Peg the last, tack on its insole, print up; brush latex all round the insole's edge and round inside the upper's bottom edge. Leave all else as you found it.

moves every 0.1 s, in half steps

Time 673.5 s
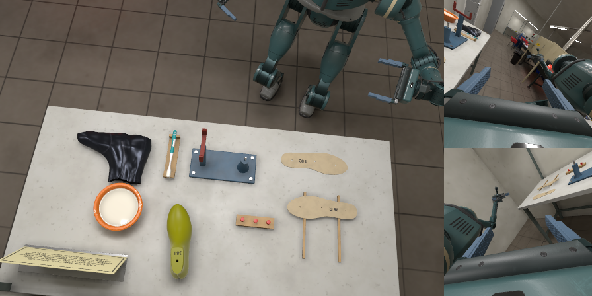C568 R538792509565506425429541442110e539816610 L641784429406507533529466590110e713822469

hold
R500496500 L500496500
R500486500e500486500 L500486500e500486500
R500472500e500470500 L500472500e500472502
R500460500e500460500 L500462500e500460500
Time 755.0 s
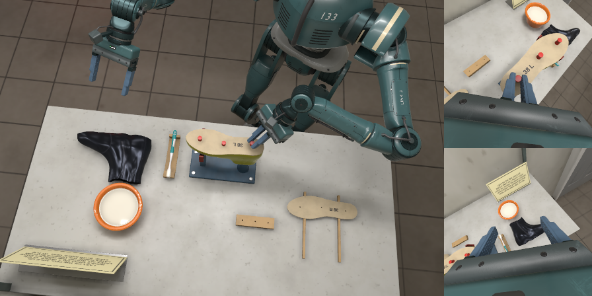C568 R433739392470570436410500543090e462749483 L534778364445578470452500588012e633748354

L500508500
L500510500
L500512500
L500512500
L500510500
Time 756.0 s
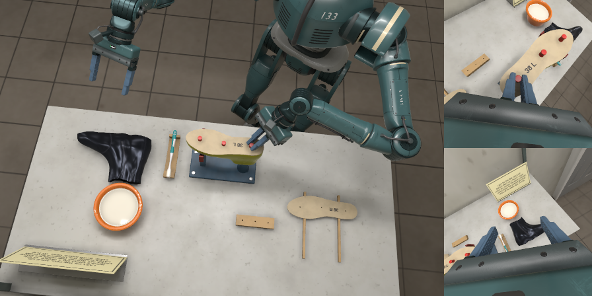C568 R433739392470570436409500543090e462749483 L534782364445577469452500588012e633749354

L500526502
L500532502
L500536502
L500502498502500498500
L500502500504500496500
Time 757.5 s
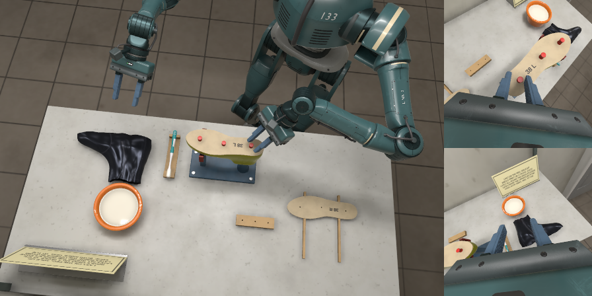C568 R442759389473565429406500535046e464760492 L535777362445578471453500588028e634747354

R551598490490486503500 L536462451498506502500
R549598488490486503486 L548472434498506504500
R549598488490488503500 L555484425498506504500
R549598490490488503500 L557494421498508504500
R547598490490488503500 L557500421497508506500
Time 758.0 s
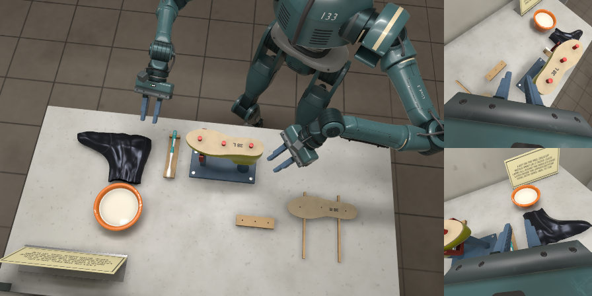C568 R456786386481556420403500523028e471773502 L550772343441576473459500591028e654743357

R545600492490488503500 L559506421497508506500
R543602492492488501500 L559510421500508504500e560486525
R543602492492488501500 L559512421500508504500
R537596493492490501500 L555510425498506504500
R535588495492492501500 L550508432498506504500
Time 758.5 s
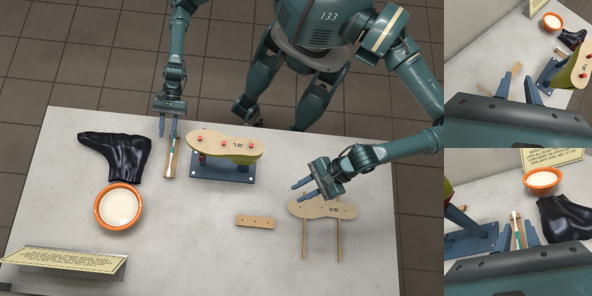C568 R467813384489549414401500513028e480784507 L566774322435573477465499594028e669741363

R524568496494494501500 L539504447498506504500
R516544497 L527502466
R506520499498498500500 L512502483
hold
L500500500
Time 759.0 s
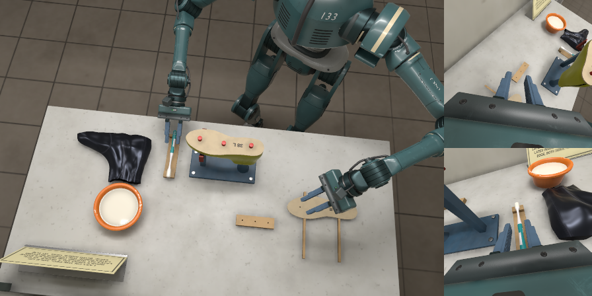C568 R470821383491546412401500511028e483788507 L571774315434572477467499594028e672741365

R500500500
hold
hold
R500508500
R500516500502500500500
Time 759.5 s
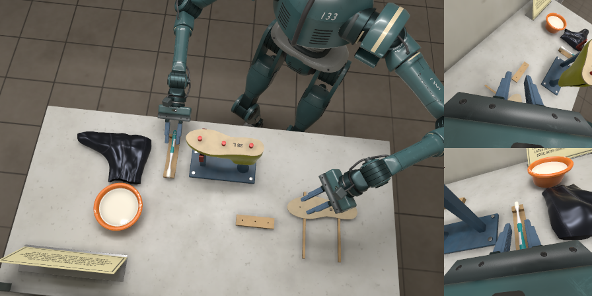C568 R470822383491547412401500511028e483788506 L571774315434572477467499594028e672741365

R500524500
R498528500
R498528500
R500524500
R500516500
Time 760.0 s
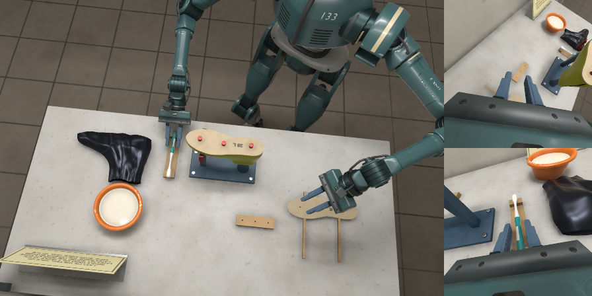C568 R470829383491547412401500511028e485790505 L571774315434572477467499594028e672741365

R500512500
hold
R500500500
R500500500500500500472
hold
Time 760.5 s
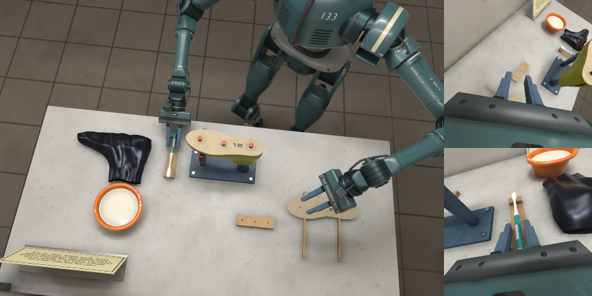C568 R470830383491547412401500511021e485790505 L571774315434572477467499594028e672741365

R500500500
hold
hold
hold
hold
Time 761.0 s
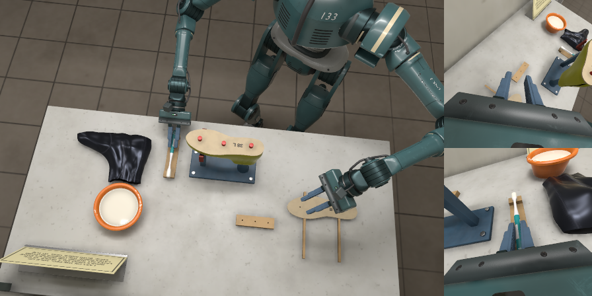C568 R470830383491547412401500511012e485790505 L571774315434572477467499594028e672741365

hold
R500490500
R500478500
R500462500
R500444500
